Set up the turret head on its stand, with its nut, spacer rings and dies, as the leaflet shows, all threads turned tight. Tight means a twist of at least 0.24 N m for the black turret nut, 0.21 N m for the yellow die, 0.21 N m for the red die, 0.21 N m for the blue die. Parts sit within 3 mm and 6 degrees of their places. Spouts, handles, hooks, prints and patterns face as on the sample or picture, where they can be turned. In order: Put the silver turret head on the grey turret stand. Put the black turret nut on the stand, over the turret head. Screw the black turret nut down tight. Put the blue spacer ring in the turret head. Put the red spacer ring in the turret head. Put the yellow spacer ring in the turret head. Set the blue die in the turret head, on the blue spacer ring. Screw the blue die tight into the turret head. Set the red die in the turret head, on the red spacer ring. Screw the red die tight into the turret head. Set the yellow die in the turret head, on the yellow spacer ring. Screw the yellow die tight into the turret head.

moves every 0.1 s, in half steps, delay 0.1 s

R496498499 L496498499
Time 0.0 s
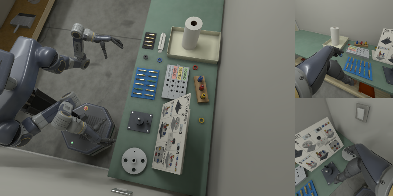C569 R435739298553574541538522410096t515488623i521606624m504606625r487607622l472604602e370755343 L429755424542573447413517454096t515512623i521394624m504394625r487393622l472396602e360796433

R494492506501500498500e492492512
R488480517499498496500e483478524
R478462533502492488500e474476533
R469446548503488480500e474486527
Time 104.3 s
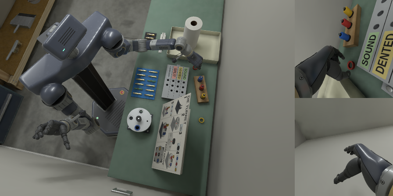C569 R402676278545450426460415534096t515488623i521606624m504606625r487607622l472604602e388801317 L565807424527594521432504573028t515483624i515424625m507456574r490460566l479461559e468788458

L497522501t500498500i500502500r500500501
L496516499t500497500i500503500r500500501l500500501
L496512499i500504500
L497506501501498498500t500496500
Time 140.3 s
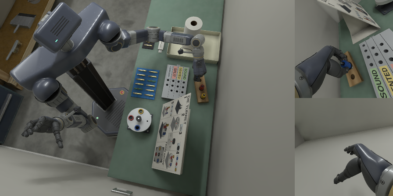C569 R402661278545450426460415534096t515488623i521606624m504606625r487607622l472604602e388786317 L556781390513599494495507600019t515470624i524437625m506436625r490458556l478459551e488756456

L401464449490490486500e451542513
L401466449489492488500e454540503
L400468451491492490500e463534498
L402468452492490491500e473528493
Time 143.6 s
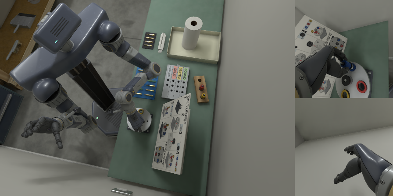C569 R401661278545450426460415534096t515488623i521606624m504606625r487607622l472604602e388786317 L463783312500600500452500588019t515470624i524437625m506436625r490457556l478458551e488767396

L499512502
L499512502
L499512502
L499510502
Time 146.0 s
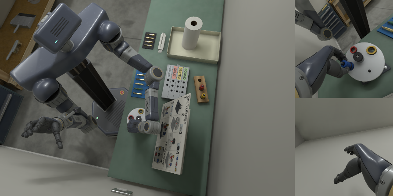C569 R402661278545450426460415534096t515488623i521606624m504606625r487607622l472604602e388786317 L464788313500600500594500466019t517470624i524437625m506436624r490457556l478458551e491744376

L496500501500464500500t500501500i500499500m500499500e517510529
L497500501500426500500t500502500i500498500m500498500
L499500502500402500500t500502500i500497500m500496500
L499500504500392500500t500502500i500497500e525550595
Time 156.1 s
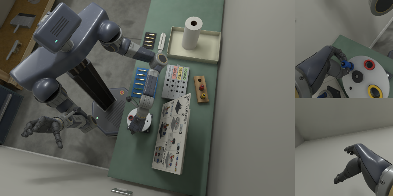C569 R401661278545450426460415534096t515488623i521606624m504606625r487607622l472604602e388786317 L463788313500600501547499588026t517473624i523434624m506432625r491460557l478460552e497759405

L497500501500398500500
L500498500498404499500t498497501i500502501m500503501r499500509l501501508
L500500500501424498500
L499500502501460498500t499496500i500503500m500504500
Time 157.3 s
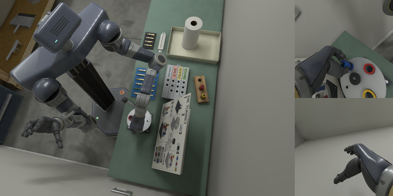C569 R402661278545450426460415534096t515488623i521606624m504606625r487607622l472604602e388786317 L463788313501600501548499588018t516470624i523437624m506436624r490460561l479460555e497759405

L499498497499606502500
L499498497499610502500t499482494r500499498l500500498
L496498499500612500500t498483495i499507498m500508498r500499498l500499498e479446402
L496498499500606500500t498485495
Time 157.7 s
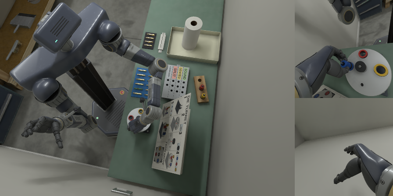C569 R402661278545450426460415534096t515488623i521606624m504606625r487607622l472604602e388786317 L464788313500600501596500527018t517469624i524437625m506436624r490459558l479460553e497751390

L496498499499586502500t497485496i499506499m500507498r499499499
L496498499499564502500t497487496r499499499l500499499
L496498499500536500500t497488497i499505499m500506498
Lt497489497i499504498m500504498r500499499
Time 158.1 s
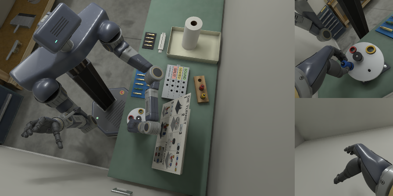C569 R401661278545450426460415534096t515488623i521606624m504606625r487607622l472604602e388786317 L464788313500600500593500463019t516470624i524437625m506436625r490458556l478459551e491742374

Lt496491498i499503499m500504499
Lt496492498i499502499m500503499
L494498500500498500500t498495498
L494498500500478500500t500498500i500501500m500501500e512502515
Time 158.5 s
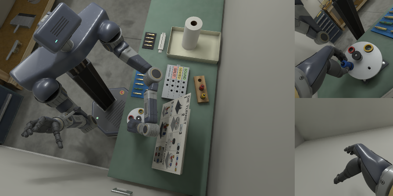C569 R402661278545450426460415534096t515488623i521606624m504606625r487607622l472604602e388786317 L464788313500600500591500458020t516470624i524436625m507435625r490457556l478458551e490742373

L496498499500452500500t501500500i500499500m500499500
L496498501500424500500t500501500i500498500m500498500
L497500503500402500500t500502500i500497500m500496500e532548587
L499498504497394501500t501503500i500497500
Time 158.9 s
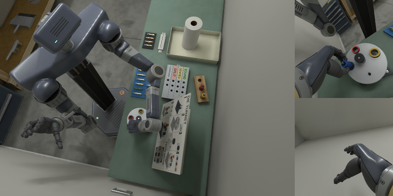C569 R401662278545450426460415534096t515488623i521606624m504606625r487607622l472604602e388786317 L463788312501600501600499492024t515473625i524435625m507434625r490457556l478458551e494746381

L499498504497392501500e518542591
L499498504500392500500
L497498503500396500500t499501500i500499500r500502504l500502504e494542561
L496498501499400502500i500499500m500499500r500501503l500501503e478552541
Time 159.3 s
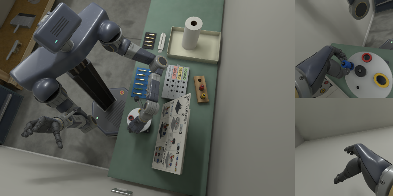C569 R401661278545450426460415534096t515488623i521606624m504606625r487607622l472604602e388786317 L464788313501600501574499567029t516476625i524432625m507431625r490457556l478458551e498755401

L498498499499400502500i500499500r500502507l501502506
L498498499500398500500i500499500r500501504l501500503
L499500502501398498500t500498500m500501500r500501506l501501505
L499500502501410498500t500494500i500504500m500505500
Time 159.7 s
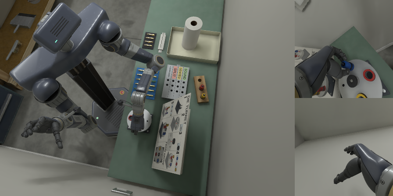C569 R401661278545450426460415534096t515488623i521606624m504606625r487607622l472604602e388786317 L463788312499600500506500600031t515476625i524431625m507430625r490460562l479460556e493764406

L500500500501428498500
L499500502501470498500i500504500m500505500
L499500502500518500500t500496499i499500500m500501500
L499500502502560501500t501488496i499503499m499504498r500499498l500500498
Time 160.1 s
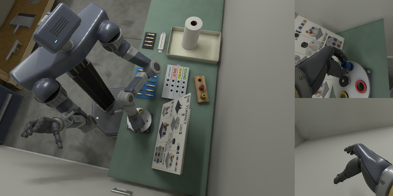C569 R401661278545450426460415534096t515488623i521606624m504606625r487607622l472604602e388786317 L463788312500600500458500591023t515472625i524435625m507434626r490460566l479461559e488768399

L501500503503588499500t501481494i499506498m499507497r500500497e534474537
L502500501500600500500t500484495r500500497l501500497
L502500501500604500500t499483495i499505499m500508497r500500497
L501498498497604501500r500500497l501499498
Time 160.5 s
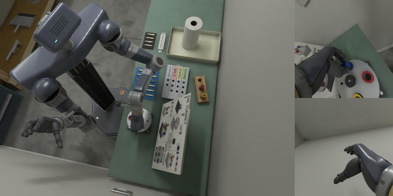C569 R402661278545450426460415534096t515488623i521606624m504606625r487607622l472604602e388786317 L463788313500600501516499599019t517469624i523436624m506435625r490460563l479461557e494763406

L501498498499604502500r500500497l500500498
L501498498499606502500t498485495m500507497r500500497l500500498
L499498497499608502500t497486496i500504499l500500498
L499498497500610500500t497488496i500503499m500506498r500499497l500499498
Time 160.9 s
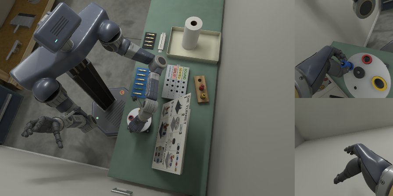C569 R402661278545450426460415534096t515488623i521606624m504606625r487607622l472604602e388786317 L463788313500600501581499558019t517469624i523436625m506435625r490460560l479461554e497756398

L497498497500612500500l500499498e477442399
L497498497499602502500t496489497m500506498
L494498498499580502500t496488496r500499499l500499499
L494496498500546500500t498493498i499502499m500504498
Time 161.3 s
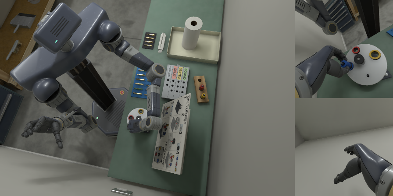C569 R402661278545450426460415534096t515488623i521606624m504606625r487607622l472604602e388786317 L464788313500600500598500482019t517469624i524436625m506435625r490459557l478459552e493745379

L494496498500498500500t500499500i500501500m500501500r500500501l500500501
L494498500500452500500t500501500i500499500m500499500r500501501l500501501e521516537
L496498501500418500500t500502500i500498500m500497500
L497500503500398500500t500502500i500496500m500495500
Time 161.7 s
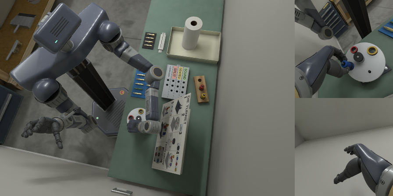C569 R401661278545450426460415534096t515488623i521606624m504606625r487607622l472604602e388786317 L463788312500600500598500480022t517472625i524435625m506435625r490459557l478459552e493745378

L499498504498392499500m500497500e523548594
L499496504497392501500t500501499i500499500
L497498503499394502500
L497500501500396500500t499502500i500500501r500500502l501500502
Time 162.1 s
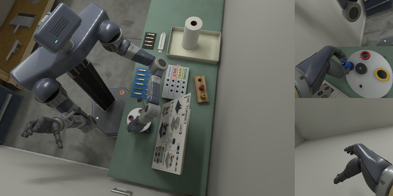C569 R401661278545450426460415534096t515488623i521606624m504606625r487607622l472604602e388786317 L463788313501600500583499556028t517474624i524432625m506431625r490460558l478460553e498755398

L497498501500400500500i500499500m500499500l501502503e494522536
L497498501499400502500t499502500r500500504l501502503
L497500501500398500500t499501500i500499500r500500503l501502503
L498500499500398500500l500500502
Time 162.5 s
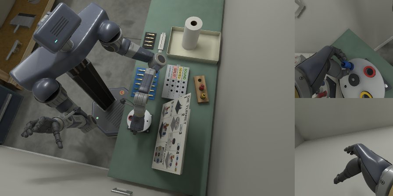C569 R401661278545450426460415534096t515488623i521606624m504606625r487607622l472604602e388786317 L463788313500600500519500598030t516476624i524431625m506430625r491460560l479461555e496761407

L498498499501394498500r500500502l500500502
L500498500501394498500t499497500i500503500m500503500r499500504l500499503e465508423
L500500500501410498500t499495500i500505500m500504500
L499500502501436498500i500505500m500504500
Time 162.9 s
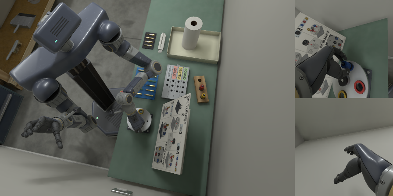C569 R401661278545450426460415534096t515488623i521606624m504606625r487607622l472604602e388786317 L463788312499600500444500583030t515476624i524431625m506430625r490460564l479462558e489766396

L499500504503484499500t500496500m500504500r500500501
L501500504503532499500t501493498i499503499m500503499r500500499l500500499e519494525
L501500504500572500500t502482495i499508498m500508497r500500497l500500497
L501500503500598500500t502474490i498512496m500512495l501500497
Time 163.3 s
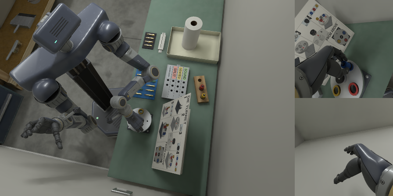C569 R401662277545450426460415534096t515488623i521606624m504606625r487607622l472604602e388786317 L463788312500600500432500573021t516471624i524436625m506434625r490460566l479461560e487766392

L501500503500606500500t501476491r500500497e541480567
L502498501500606500500t500478493r500500497l501499497
L502498501500604500500t500480493i499509497m499510496
L502498501499600502500t499483495i499508498m499509497r500500497l500500498
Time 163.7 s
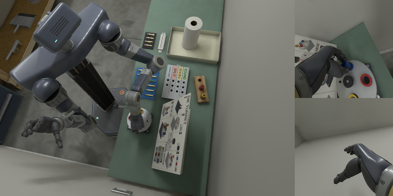C569 R401661278545450426460415534096t515488623i521606624m504606625r487607622l472604602e388786317 L463788313501600501502499600018t516469624i523438625m506435625r490460562l479461556e495762405

L503498499499600502500t499485495i499506498m500507497r500499497l500500498
L501500498499604502500t499487496i499505499m500507498l500500498
L501500498499606502500t498489497i499504499m500505499r500499498l500499498
L501498498499608502500r500499498l500499498
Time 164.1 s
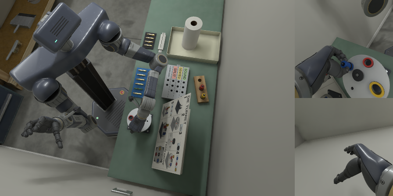C569 R401661278545450426460415534096t515488623i521606624m504606625r487607622l472604602e388786317 L463788313501600501571499570019t516470624i524438625m506436625r490459558l479460553e499755401

L499498497499610502500t497490497e483452408
L499500497499610502500t497491497i500504499m500505498r500499499l500499499
L497498497499598502500t497491498i500503499r500499499
L497498497500576500500
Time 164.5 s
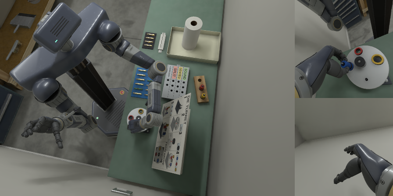C569 R402661278545450426460415534096t515488623i521606624m504606625r487607622l472604602e388786317 L464788313500600500600500496019t516470624i524437625m506435625r490458557l478459551e495746383

L496498499500548500500t497489497i499504499r499499499
L494498498500522500500t497490497
hold
hold
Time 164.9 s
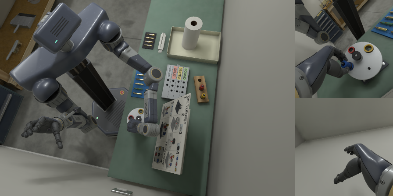C569 R402661278545450426460415534096t515488623i521606624m504606625r487607622l472604602e388786317 L464788313500600501591500458019t516470624i524437625m506435625r490457556l478458551e490741373

Lt496491498i499504499
L494498498499490502500t498496499i500502499m500502499e506498506
L494498498497470501500t500499500i501500500m500500501
L496498499498446499500t500501500i500498500m500498500
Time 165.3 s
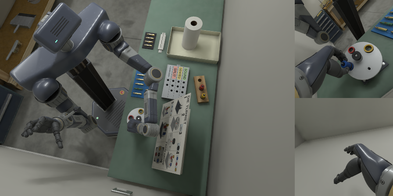C569 R401661278545450426460415534096t515488623i521606624m504606625r487607622l472604602e388786317 L464788313500600501592500461020t516471624i524437625m506435625r489457556l478458551e491741373

L496498499500422500500t500502500i499497500m500497500
L497500501499408502500t500503500i499496500m500496500e530540580
L499498504499404502500t500503500m500497500
L498498506500404500500
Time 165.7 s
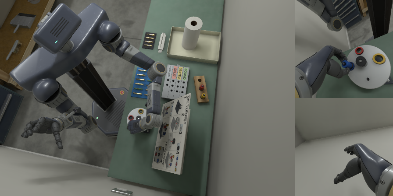C569 R401661278545450426460415534096t515488623i521606624m504606625r487607622l472604602e388786316 L463788312501600500599499514026t516474625i524434625m506432625r489457556l478458551e497748387

L497498503500404500500i500498500r500501504l500501503e510530571
L497498501500404500500
L497500501500406500500r500502507l501502506
L497500501498406499500t499501500i500499500
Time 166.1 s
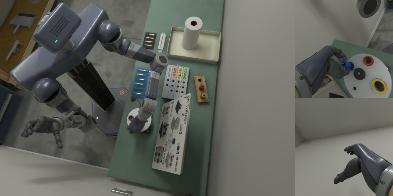C569 R401661278545450426460415534096t515488623i521606624m504606625r487607622l472604602e388786317 L463788313501600501564499577030t516476624i524431625m506430625r490458559l478459553e499755403

L497498501498404499500r500499503l500500503
L497498501500404500500r500500502l500500502
L497500501500404500500r500500502
L500500500500414500500t500494500i500505500m500505500r500501502l501501502e476514454
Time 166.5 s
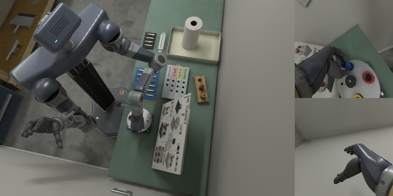C569 R401661278545450426460415534096t515488623i521606624m504606625r487607622l472604602e388786317 L463788313500600500497500600031t515476624i524430625m506430625r490459564l478460558e496761405

L500498500500432500500
L500500500501468498500i500505500m500505500
L499500502501512498500t500496499i499501500m500501500
L501500503501550498500t501487496i499505498m500505498r500500498l501499498
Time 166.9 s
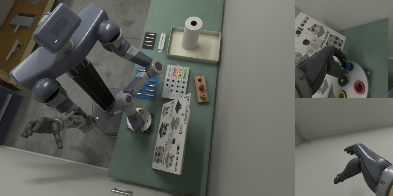C569 R401661278545450426460415534096t515488623i521606624m504606625r487607622l472604602e388786317 L463788312500600500451500587023t515473625i524435625m506435625r490460566l478461560e492763397

L501500503502578501500t502479493i499508497m499508496r500500497e531480546
L501500503502592501500t501481494l501500497
L502500501500596500500t500481494i499507498m500510496r500500497l501500497
L502498501497598501500t500480493i499508498r500500497
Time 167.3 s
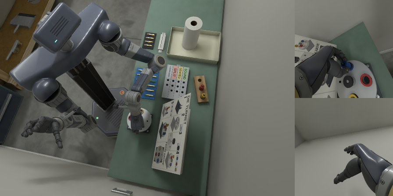C569 R401661278545450426460415534096t515488623i521606624m504606625r487607622l472604602e388786317 L463788313500600501501499600018t517469624i524437624m505435624r490459563l479461557e497759405

L503498499499596502500t499480493l500500498
L501498498499596502500i499507498r500499497l500500498
L501498498499598502500t499482494i498506498l500500498
L499498497499598502500t498484495i498505498m500508497r500499497l500499498
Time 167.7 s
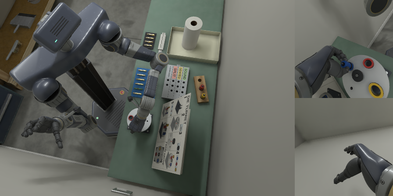C569 R401661278545450426460415534096t515488623i521606624m504606625r487607622l472604602e388786317 L463788313500600501568499574018t517470624i524438624m506436624r490459560l479461554e500754403

L499498497499596502500t498485496i499505499l500499498e487462420
L499498497497596501500t497486496i499505499m500507498r500499498
L497498497498598499500l500499499
L497498497500586500500t497487496r500499499l500499499
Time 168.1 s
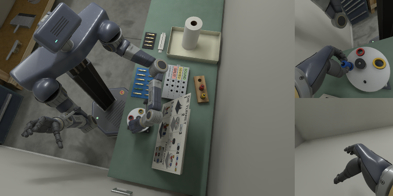C569 R402661278545450426460415534096t515488623i521606624m504606625r487607622l472604602e388786317 L464788313500600500600500509019t517469624i524437625m507435625r490458557l478460552e497746386

L494498498500566500500t497489497i499504499m499507498r500499499l500499499e470464435
L494498498t498494499i499502500m500503499
L494498498500490500500t500499500i501500500m501500500r500501500l500501501
L496498499499450502500t500501500i500499500m500498500r500501501l500501501
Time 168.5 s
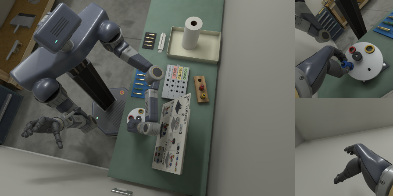C569 R402661278545450426460415534096t515488623i521606624m504606625r487607622l472604602e388786317 L464788313501600500593499463019t517470624i524437625m506435625r490457556l478459551e492740374

L496498501499422502500t500502500i500498500m500497500
L497500501500408500500t500503500i499496500m500496500e532538581
L499498504500406500500
L499498504500406500500t500501499
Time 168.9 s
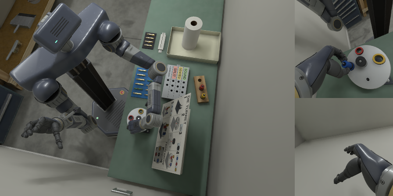C569 R401662278545450426460415534096t515488623i521606624m504606625r487607622l472604602e388786317 L463788312501600500599499515026t517474625i524434625m507432625r490458557l478459552e497747387

L497498503500404500500t499501500i500499500r500501502l501500502e513528574
L497498501500404500500t499501500i500499500l501501504
L497498501500404500500t499501500i500499500r500501506l501501502
L497498501497406501500t499501500i500499500m499500500l501501505
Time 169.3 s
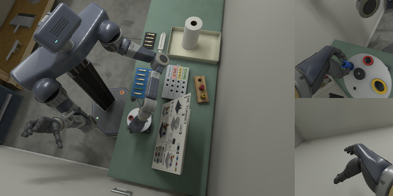C569 R401661278545450426460415534096t515488623i521606624m504606625r487607622l472604602e388786317 L463788312501600501564499577030t516475624i524431625m507430625r490459559l478460554e500753403

L497498501498408499500i500499500r500500503
L497500501500408500500r500500502
L500500500500406500500r500500502l500500502
L500500500500404500500e473516444
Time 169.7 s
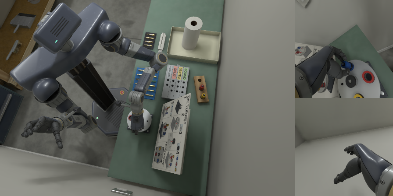C569 R401661278545450426460415534096t515488623i521606624m504606625r487607622l472604602e388786317 L463788313500600500499500600031t516476624i524430625m506430625r490460563l479461558e498758406

L500500500500402500500r500500502
L500498500501412498500t500495500i500505500m500505500
L499500502503432499500e468502438
L499500504503456499500t500495500i500505500m500505500
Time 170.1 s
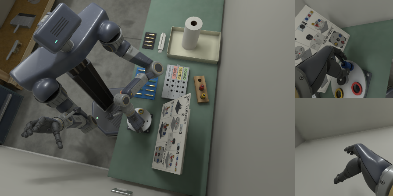C569 R401661278545450426460415534096t515488623i521606624m504606625r487607622l472604602e388786317 L463788312499600499434500575029t515475624i524431625m506432625r490460566l479461560e491762393

Lt499495500i500505500m500504500
L499500502501506498500t501488496i499505498m500506497r500500499l500500499
L499500502500526500500t502477492i498510497m500511495r500500497l501500497
L501500503500550500500t502475490i498510496m500512494
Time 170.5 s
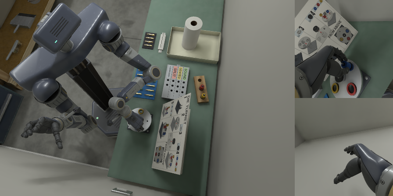C569 R401661278545450426460415534096t515488623i521606624m504606625r487607622l472604602e388786317 L463788312500600500422500563020t515471625i524437625m506435626r490460566l479461559e488762388

L501498503500576500500i499511496m500512495r500500497l501500497e537488564
L501498503500590500500t502473490i499512496m499514495r500500497l501500497
L499498502500596500500t502470488i498513496m499515494
L499498502500596500500t502469487i498513495r500500497l500500498
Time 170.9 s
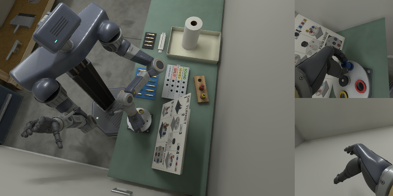C569 R401661278545450426460415534096t515488623i521606624m504606625r487607622l472604602e388786317 L463788313500600501464499593018t516470624i524438625m506436625r491460562l479461556e495760400

L502498501499594502500t502471489i498512496l500500498
L502498501499592502500t502475490i498511496m500513494r499500497
L500498500499590502500t501476491i498509497m500512495r499499498l500499498
L501498498499592502500t500479493i498508498m500511496
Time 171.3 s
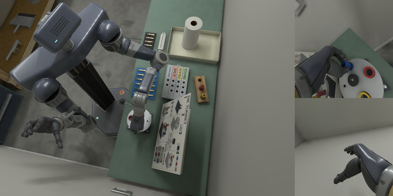C569 R401661278545450426460415534096t515488623i521606624m504606625r487607622l472604602e388786317 L463788313500600501534499594017t516469624i524438625m506436625r491460559l479461553e500755407

L501498498497594501500t500480493m500510496r500499499l500499499e500474449
L498498499498596499500t498480493m500509496r500499499l500499499
L498498499500598500500t496481494r500499499
L498498499501598503500t494481494r500499499l500499499
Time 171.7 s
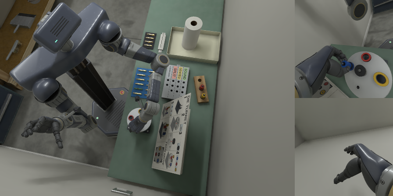C569 R402661278545450426460415534096t515488623i521606624m504606625r487607622l472604602e388786317 L463788313501600500587499549017t521469624i523437625m505437625r490459557l479459552e500749397

L498498499499598502500t492481493i499510496r500499499e470460409
L496498499500592500500t489482494r500498499
L497498497500574500500t487484494m501509497
L498496495499550502500t486484494i499507498m501511496
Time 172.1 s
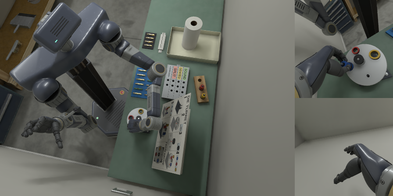C569 R401661278545450426460415534096t515488623i521606624m504606625r487607622l472604602e388786317 L463788313500600500598500480013t524466623i523439624m505437624r490458556l478458551e495742379

L496496492500526500500
Lt484488494i499504499
L494496492498502499500t493488495m499509496
Lt493490496i499503499m499508497
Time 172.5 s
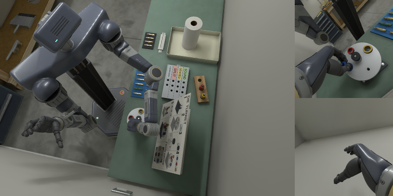C569 R402661278545450426460415534096t515488623i521606624m504606625r487607622l472604602e388786317 L464788314500600501591500458010t524463623i523441624m506436625r490457556l478458551e491740373

hold
Lt494492497i500502499
L494496492498496499500t493498499i500498500m500504498r500502502l500500502
L494496492498488499500t491508501i500493501m501497500r500501503l501501503
L494496492498474499500t490513502i500490502m501494500r500501506l500501506e512502515
